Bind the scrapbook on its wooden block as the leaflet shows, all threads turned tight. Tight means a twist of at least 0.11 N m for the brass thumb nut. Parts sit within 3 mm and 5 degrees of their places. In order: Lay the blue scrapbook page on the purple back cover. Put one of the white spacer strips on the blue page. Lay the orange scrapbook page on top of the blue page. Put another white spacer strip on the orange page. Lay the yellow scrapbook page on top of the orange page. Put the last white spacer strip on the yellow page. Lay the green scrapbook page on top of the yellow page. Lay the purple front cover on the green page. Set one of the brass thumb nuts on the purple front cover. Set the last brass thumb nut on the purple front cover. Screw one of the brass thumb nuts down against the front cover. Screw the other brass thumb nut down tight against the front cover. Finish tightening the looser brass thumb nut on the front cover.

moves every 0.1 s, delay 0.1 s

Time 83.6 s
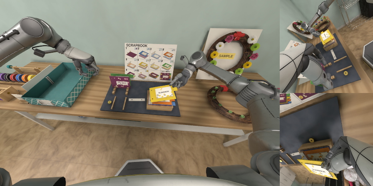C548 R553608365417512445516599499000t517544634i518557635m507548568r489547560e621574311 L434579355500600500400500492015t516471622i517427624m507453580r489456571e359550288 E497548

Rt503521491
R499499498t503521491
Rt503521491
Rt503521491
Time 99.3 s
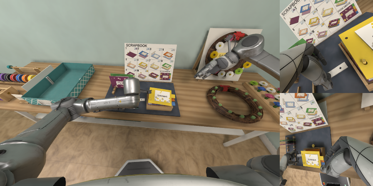C548 R582582358417536458506582557004t516536634i517566635m507547580r489544571e645559281 L495628358500600500499500400015t516471622i517427624m507453580r489456571e410600313 E497548

L498499499
L497499499
hold
hold
hold
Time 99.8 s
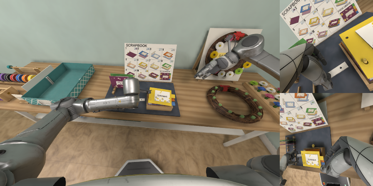C548 R582582358417536458506582557004t516536634i517566635m507547580r489544571e645559281 L494628358500600500499500400015t516471622i517427624m507453580r489456571e409600313 E497548

R493503493497505498500
R486509487493510496500
R480514480489516493500e506488488
R475518476486520490500
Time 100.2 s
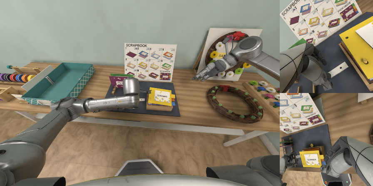C548 R578586355414536464515585550004t516536634i517566635m507547580r489544571e646558279 L494628358500600500499500400015t516471622i517427624m507453580r489456571e409600313 E497548

R472520474484522489500
R471521474484522489500
R472519475484522489500
R472519475484522489500
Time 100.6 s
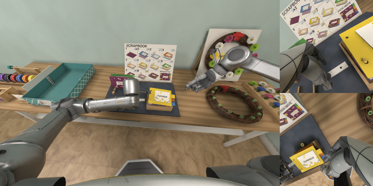C548 R566595346412544483540589521004t516536634i517566635m507547580r489544571e648552275 L494629358500600500499500400015t516471622i517427624m507453580r489456571e409600313 E497548

R471519475484522489500
R470519475484522489500
R470519475484522489500
R472520477485521489500
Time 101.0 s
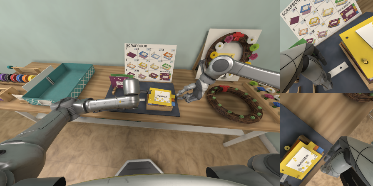C548 R554605336417555500554582484004t516536634i517566635m507547580r489544571e646553281 L494629358500600500499500400015t516471622i517427624m507453580r489456571e410600313 E497548

R477524484488516492500
R484528492492510495500
R491526499
R496520503499501499500
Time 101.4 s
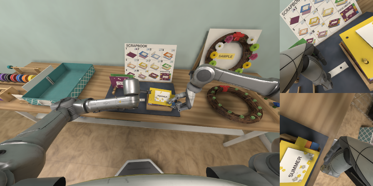C548 R546616331424564508557572461004t516536634i517566635m507547580r489544571e640560290 L495629358500600500499500400015t516471622i517427624m507453580r489456571e410600313 E497548

R499511504
R500503505
R500499506
R499499506
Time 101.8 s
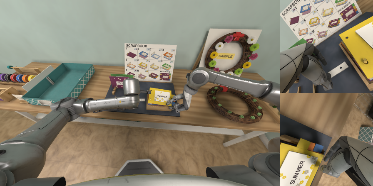C548 R546621333424564507557572460004t516536634i517566635m507547580r489544571e639563292 L495629358500600500499500400015t516471622i517427624m507453580r489456571e410600313 E497548

R499499505
R500499505i499500500
hold
hold
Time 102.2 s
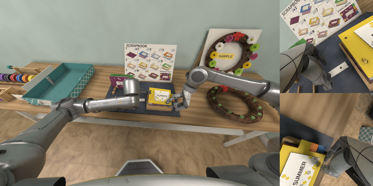C548 R546621336424564507557572460005t516536634i517566635m507547580r489544571e638564293 L495629358500600500499500400015t516471622i517427624m507453580r489456571e410600313 E497548

hold
hold
R499499500
R499499501
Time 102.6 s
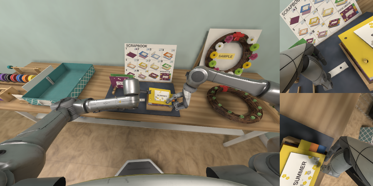C548 R546621336424564508557572460005t516536634i517566635m507547580r489544571e638564293 L495629358500600500499500400015t516471622i517427624m507453580r489456571e410600313 E497548

hold
R499499500
R499499500
R498499500
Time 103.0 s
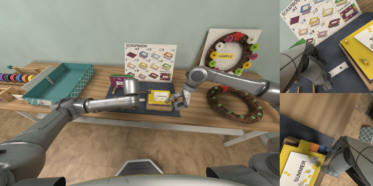C548 R546621337424564508557572460005t516536634i517566635m507547580r489544571e638564293 L495629358500600500499500400015t516471622i517427624m507453580r489456571e410600313 E497548

hold
hold
hold
R501491493
R503481487501499500500
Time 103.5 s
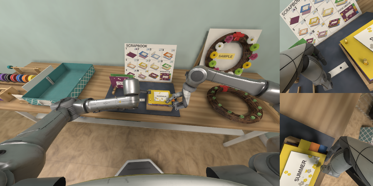C548 R546621337424564508557572460005t516536634i517566635m507547580r489544571e637564294 L495629358500600500499500400015t516471622i517427624m507453580r489456571e410600313 E497548

R508469491503497502500
R514461500505493504500
R521465510509486506500
R526475518513480509500
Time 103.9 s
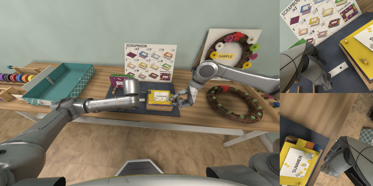C548 R550609334422562507557575466005t516536634i517566635m507547580r489544571e642557289 L495629358500600500499500400015t516471622i517427624m507453580r489456571e410600313 E497548

R528480522516478511500
R528480522517477512500
R528480521517477511500
R527480522517478511500
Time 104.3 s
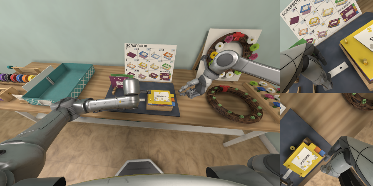C548 R561599342414550492550587501005t516536634i517566635m507547580r489544571e646552279 L494629358500600500499500400015t516471622i517427624m507453580r489456571e409600313 E497548

R526480522517478511500 L499499499
R526480522516478511500e499507502
R525481521516478511500e496511509
R524481520516479511500
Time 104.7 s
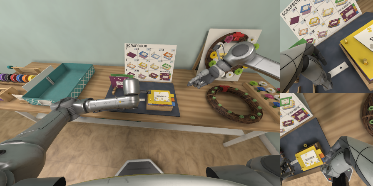C548 R573590352412539474529589536005t516536634i517566635m507547580r489544571e647554276 L494629358500600500499500400015t516471622i517427624m507453580r489456571e409600313 E497548

R518485515512484508500
R511489509508489505500
R504494503505494502500
hold
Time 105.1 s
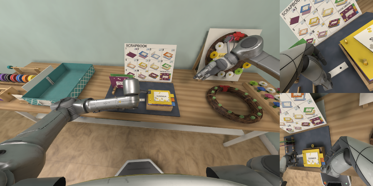C548 R582583358416535459507583556005t516536634i517566635m507547580r489544571e645558280 L494629358500600500499500400015t516471622i517427624m507453580r489456571e409600313 E497548

R498499498500500500500
R499499499
hold
L499501499
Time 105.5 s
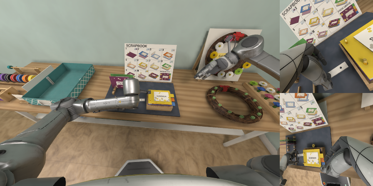C548 R582583358416535458505582557005t516536634i517566635m507547580r489544571e645558281 L494629358500600500499500400015t516471622i517427624m507453580r489456571e409600313 E497548

L499510499
L499519499
L499521499
L499517499
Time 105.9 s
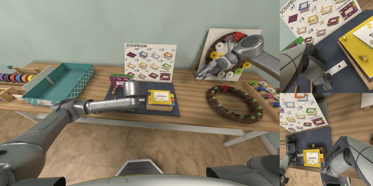C548 R582583358416535458506582557005t516536634i517566635m507547580r489544571e645558281 L494633358500600500499500400015t516471622i517427624m507453580r489456571e409602312 E497548

L500509499
L500502499
hold
hold
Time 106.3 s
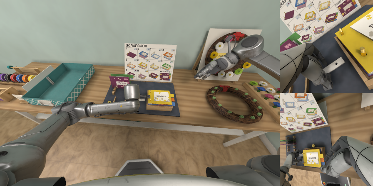C548 R582583358416535458506582557005t516536634i517566635m507547580r489544571e645558281 L494638358500600500499500400015t516471622i517427624m507453580r489456571e409604310 E497548

Lt500498500i500502500
Lt501495500i501506500
Lt501495500
Lt501495500i501506500
Lt501495500i501506500
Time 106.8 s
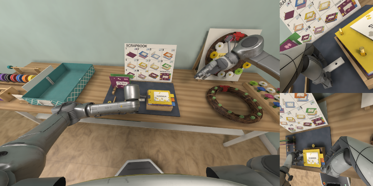C548 R582583358416535458506582557005t516536634i517566635m507547580r489544571e645558281 L494638358500600500499500400008t517467622i518432624m507453580r489456571e409604310 E497548

Lt501495500i501506500
Lt500498499i500503498
L499501499t501495498i501505497m500500498r500500498
Lm500500496r500500497
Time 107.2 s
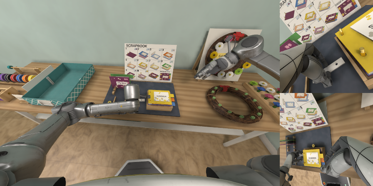C548 R582583358416535458506582557005t516536634i517566635m507547580r489544571e645558281 L494638358500600500499500400006t517466623i519435624m507453580r489456571e409604310 E497548

L499500499t501493498r500500497
Li501506498m500500497r500500497
L499500499t501492497i501507497m500500497r500500497
hold
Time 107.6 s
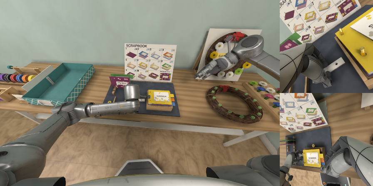C548 R582583358416535458506582557005t516536634i517566635m507547580r489544571e645558281 L494638358500600500499500400006t517466623i519434624m507453576r489456567e409604310 E497548

Lt501491497m500500497r500500497
hold
L499498499t501491497m500500497r500499497
L499491499
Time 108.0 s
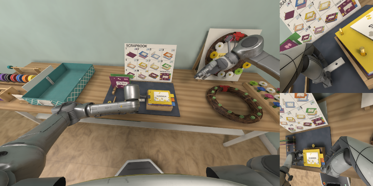C548 R582583358416535458506582557005t516536634i517566635m507547580r489544571e645558281 L494638358500600500499500400006t517466622i519434624m507453572r489456564e409604310 E497548

L499481499t501491497m500500497r500499498
L499469499
L500459499500501500500t501491497m500499498r500499498
L502453499500505500500e502476516
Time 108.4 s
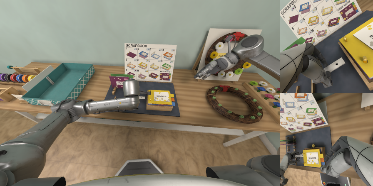C548 R582583358416535458506582557005t516536634i517566635m507547580r489544571e645558281 L494628358500600500499500400006t517466622i519434624m507452569r489455562e409602312 E497548

L505454498500511500500e499473516
L508469498499519500500e494478510
L511487498499526499500e489485504
L513495497499529498500
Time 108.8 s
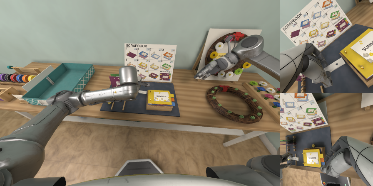C548 R582583358416535458506582557005t516536634i517566635m507547580r489544571e645559281 L497613358500600499478499403007t517466622i519434624m507452568r489454560e409592317 E497548

L513497497499529498500
L514497497498530498500
L514497497498530498500
L514497497499529498500
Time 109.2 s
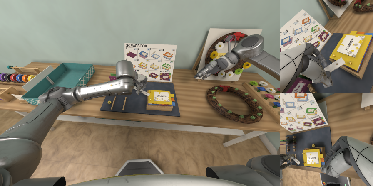C548 R583583358416535458506582557005t516536634i517566635m507547580r489544571e645558281 L504612356501600497438498421007t517466622i519434624m507452568r489454560e404587318 E497548

L513498497499529498500
L513498497499529498500
L513497498499529498500
L513497498498529498500
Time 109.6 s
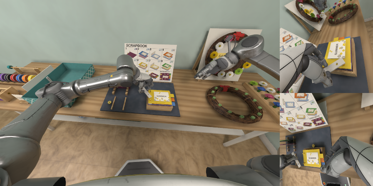C548 R583583358416535458506582557005t516536634i517566635m507547580r489544571e645558281 L510611355501600495411498455007t517466622i519434624m507452568r489454560e404581321 E497548

L514497498498529498500
L514497497499529498500
L513499497499527499500
L508506498499519499500
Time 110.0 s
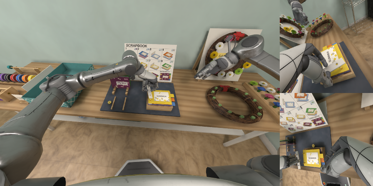C548 R582583358416535458506582557005t516536634i517566635m507547580r489544571e645558281 L516610354500600493400500496007t517466622i519434624m507452568r489454560e410575325 E497548

L504512498499510499500
L500509498
hold
L499500499501500500500
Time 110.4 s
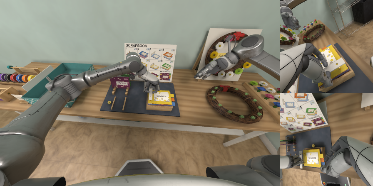C548 R582583358416535458506582557005t516536634i517566635m507547580r489544571e645558281 L518614354500600492401500510007t517466622i519434624m507452568r489454560e415576326 E497548

hold
L499499499
hold
hold
hold
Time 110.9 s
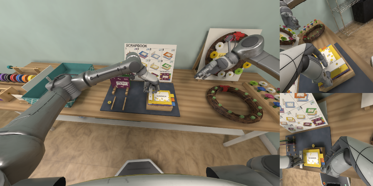C548 R582583358416535458506582557005t516536634i517566635m507547580r489544571e645558281 L518614354500600492401500510007t517466622i519434624m507452568r489454560e415576326 E497548

L499500499
L500502499501499499500
L500504498502499499500
L499504498502500499500
L499504499502500499500
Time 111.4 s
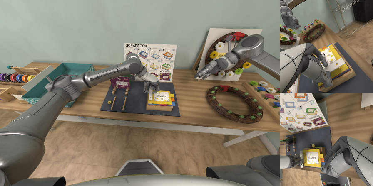C548 R582583358416535458506582557005t516536634i517566635m507547580r489544571e645558281 L518615354500600494400501509007t517466622i519434624m507452568r489454560e414577326 E497548

L499504499
L499504499
L499504499
L499504499
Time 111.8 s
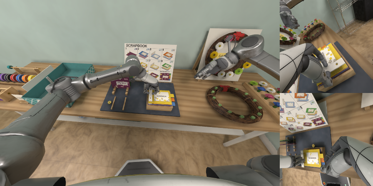C548 R582583358416535458506582557005t516536634i517566635m507547580r489544571e645558281 L518617354501600495400502509007t517466622i519434624m507452568r489454560e414579325 E497548

L499504499
L499504498
L499505498
L499505499
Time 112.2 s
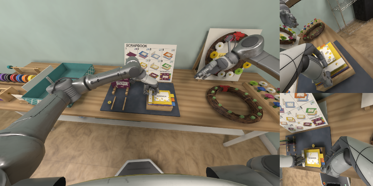C548 R582583358416535458506582557005t516536634i517566635m507547580r489544571e645558281 L518619354501600495400502509007t517466622i519434624m507452568r489454560e414580325 E497548

L499505499
L499503499
hold
hold
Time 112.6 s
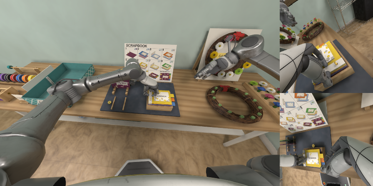C548 R582583358416535458506582557005t516536634i517566635m507547580r489544571e645558281 L518621354501600495400502509007t517466622i519434624m507452568r489454560e414581324 E497548

Lt501493498i500506498m500500499r500499500
Lt500498499i500502499m500500499r500499500
Lt500501500i500499500m500500501r500501500
Lm500500501r500501500
